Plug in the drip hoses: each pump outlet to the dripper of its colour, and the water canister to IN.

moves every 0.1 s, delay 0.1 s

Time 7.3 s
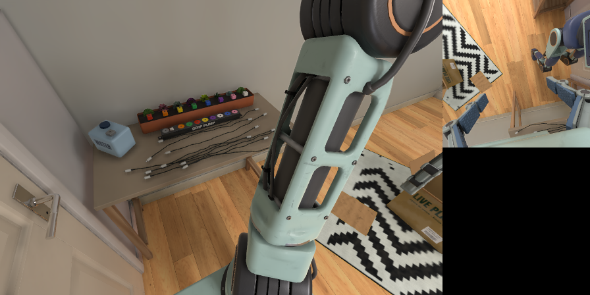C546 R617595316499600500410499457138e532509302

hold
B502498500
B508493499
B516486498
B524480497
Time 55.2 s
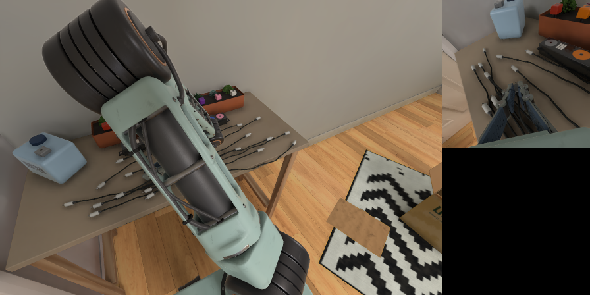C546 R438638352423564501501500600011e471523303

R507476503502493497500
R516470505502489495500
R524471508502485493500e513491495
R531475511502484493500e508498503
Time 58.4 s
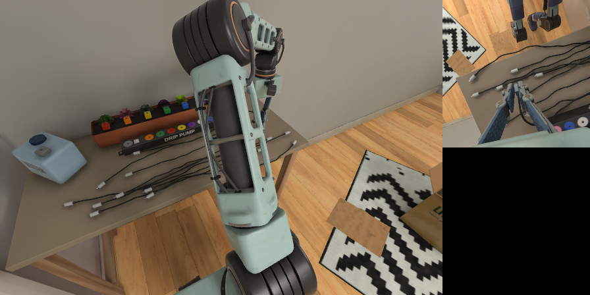C546 R533619393502599488408498462011e497525324

R474503516515492508500
R476502516515494510500
R477502517515495510500
R476503517515495510500
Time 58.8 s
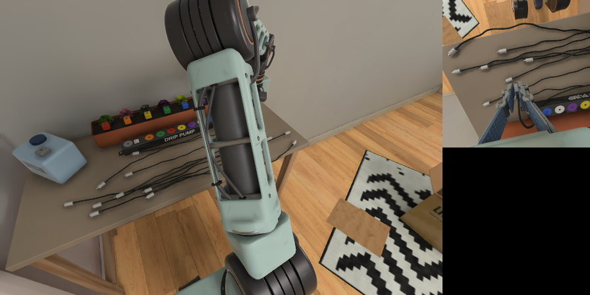C546 R520620402491599512414499448011e499518316

R478503517515494510500
R479503519515494510500
R479502520514495510500
R479502523513495508500e507502506
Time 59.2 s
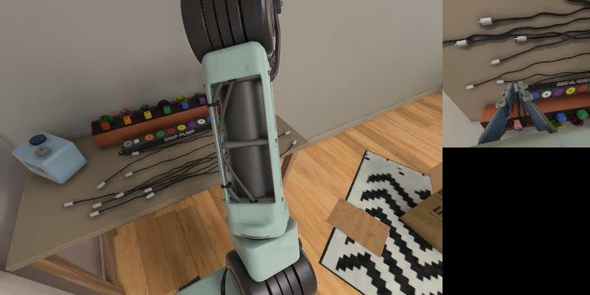C546 R512622409477593530419499442011e503516314

R479502527511496506500
R480503528506498504500
R482501526
R490501515
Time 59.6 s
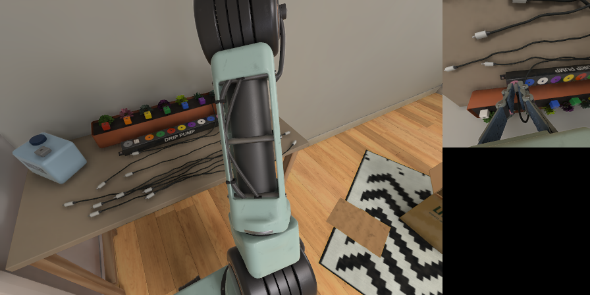C546 R503623421467585541422500437011e505518319

R497500505
hold
hold
hold
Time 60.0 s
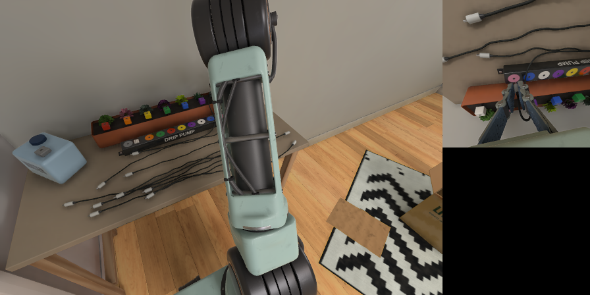C546 R500623425467584542422500437011e504520321

hold
hold
hold
hold
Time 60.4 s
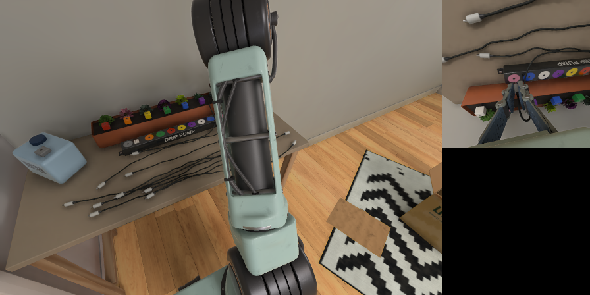C546 R500623425467584542422500437011e504520321

hold
hold
hold
hold
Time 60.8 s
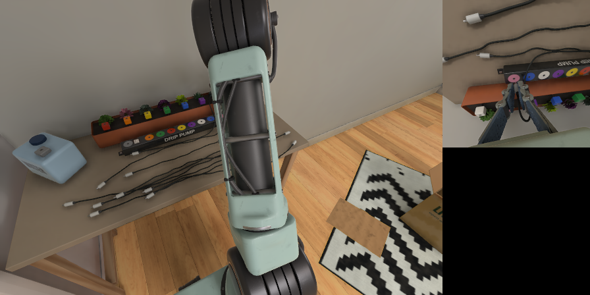C546 R500623425467585542422500437011e504520321

R500503500
R500506501501500499500
R500508502502500498500
R501507501
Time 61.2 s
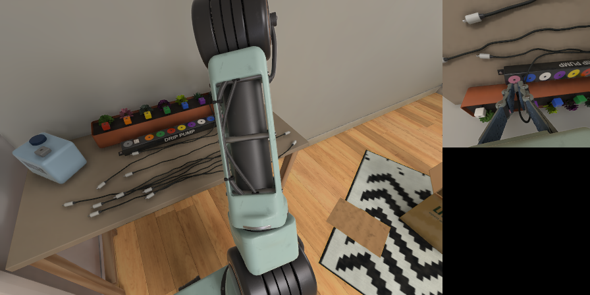C546 R500625425467584543422501437011e504521321

R500506500501500500500
R500504500
R500504500
R500504500
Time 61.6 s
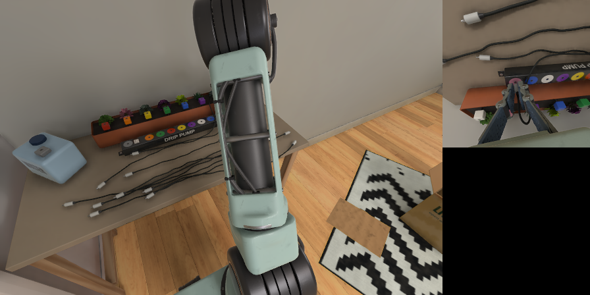C546 R500627425468584544422503437011e504521322

hold
hold
R499502500499504499500
R499503500499508499500
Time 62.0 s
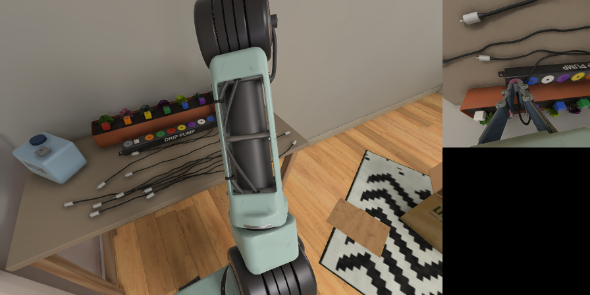C546 R500627425469584545421503439011e503521322

R498505500500511499500
R498507499500513500500
R498508499499515500500
R497509499498516500500
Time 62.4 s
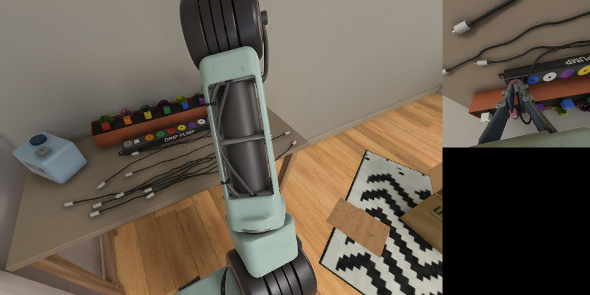C546 R500628425477584550412504453011e500520320

R497509499498518500500
R497509499498517500500
R498507499498510500500
R499507500498503501500
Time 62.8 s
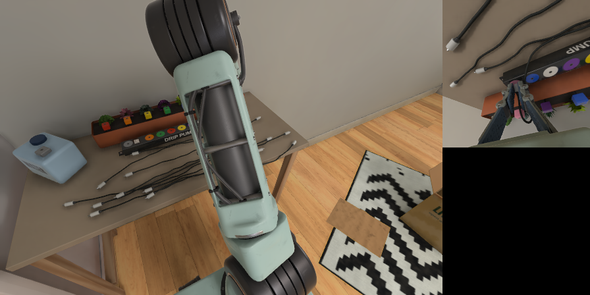C546 R499629425491584553403505476011e492520317

hold
R499507500499500500500
hold
hold
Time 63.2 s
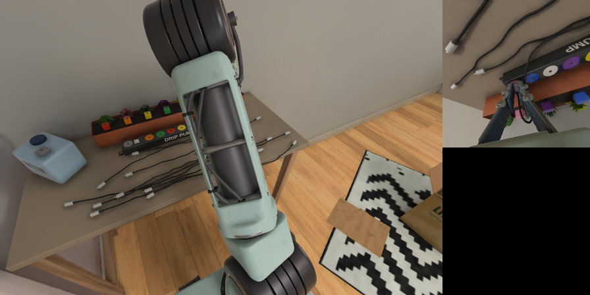C546 R499629425491584553403503478011e491520317

hold
R499502500
R499499500500500500500
R500498500
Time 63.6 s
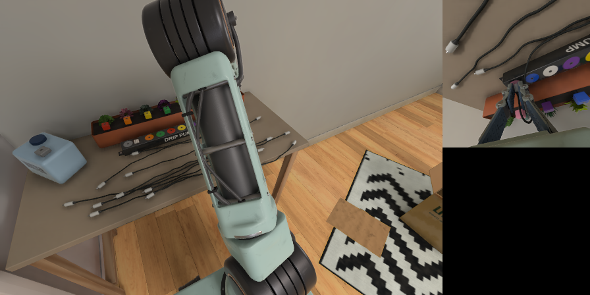C546 R499629425491584553403504478011e491520316

R500498500500500500500
hold
hold
hold
R499499500500500500510
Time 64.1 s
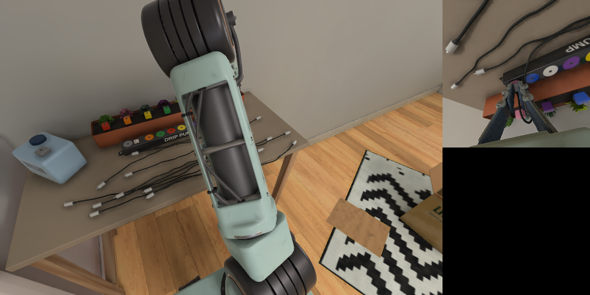C546 R499629425491585553403504478011e491520316

R499499500500500500506
R500500500
hold
R500499501
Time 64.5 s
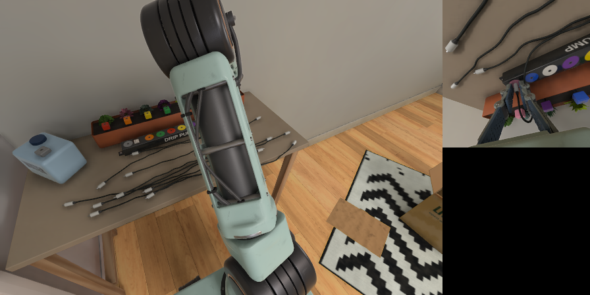C546 R499629425491585553403504478017e491520316

R499489504
R498481508e491501496
R498486506e492502498
Re497501499
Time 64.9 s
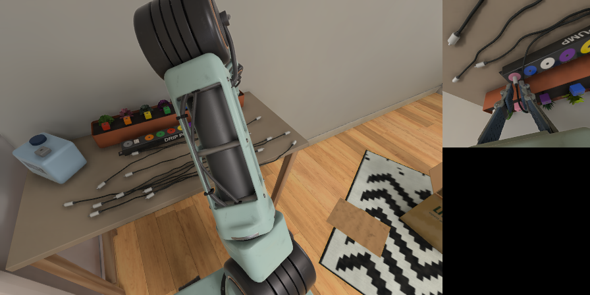C546 R499623427491584553403504478017e489521315

hold
R500500500500500500483
hold
hold
hold
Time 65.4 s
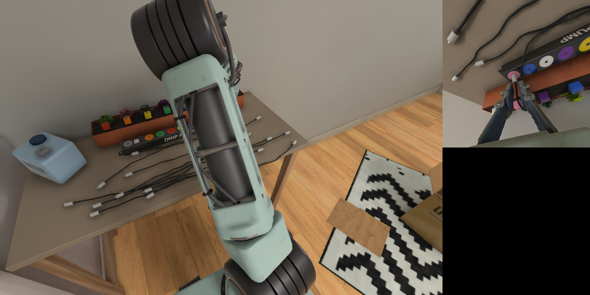C546 R498623427491585552403504478011e488521315

hold
hold
hold
R500503500
R500507500499500499500
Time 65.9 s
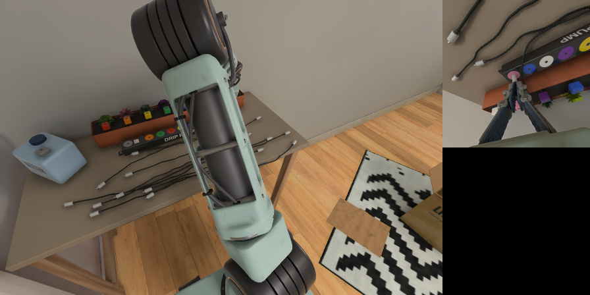C546 R498623427491585553403504478005e488521315

R500511499498500499500
R500514499497499499500
R500514499497493500500
R500514499498487500500
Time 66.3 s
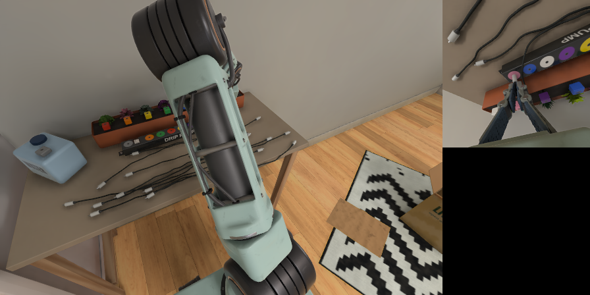C546 R499623428491585552403504476005e488521317

R500514499498490500500
hold
R499513499
hold
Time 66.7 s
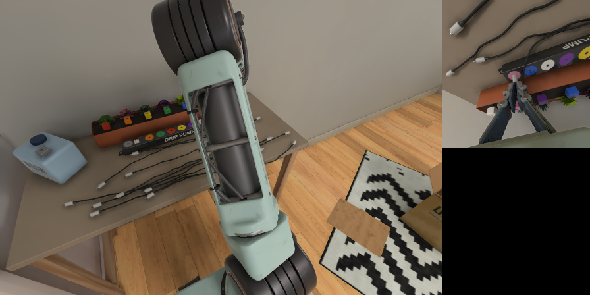C546 R499623428485585551406504466005e493520318

R499512499
R499506499498500499500
R500500500
R500499500
hold
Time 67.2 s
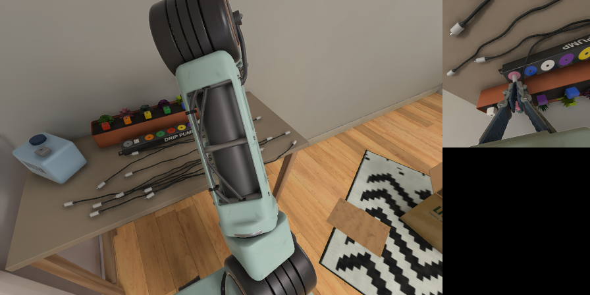C546 R499623427485586550406504465005e493520317

hold
R500499500500500500518
hold
hold
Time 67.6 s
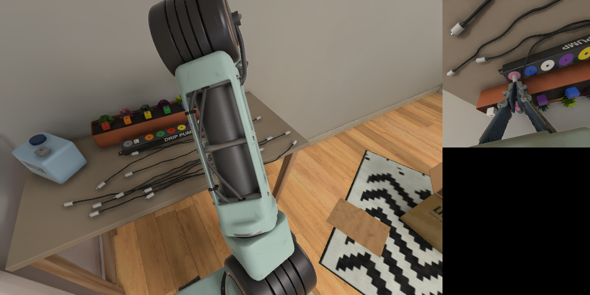C546 R499623427485586549406504465012e492521317

hold
R500500500
hold
R501494496
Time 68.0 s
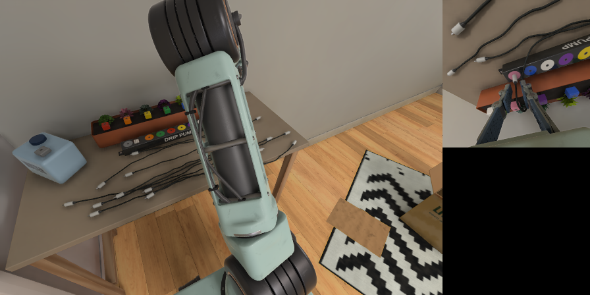C546 R499623427485586549406504465024e492521317

R503482490
R503470481499500500500
R502462474496499499500
R495462468494499498500
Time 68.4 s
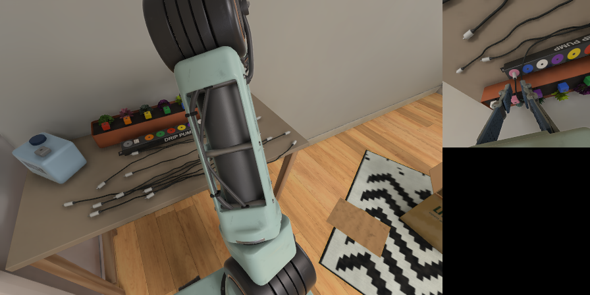C546 R500613421485586548406504465024e494516311

R486468464493499497500e498486466
R475477461493498497500e497488467
R466488461493498498500e497491470
R461496463493499498500e496494475
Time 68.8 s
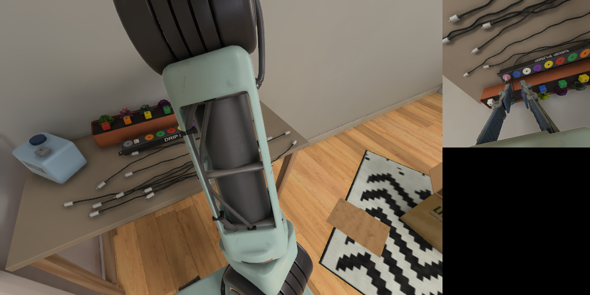C546 R492601406487591540407504462024e494510296

R458502466493499498500e493497481
R456504468494498498500e491499485
R455507469493498498500
R454509471493499498476
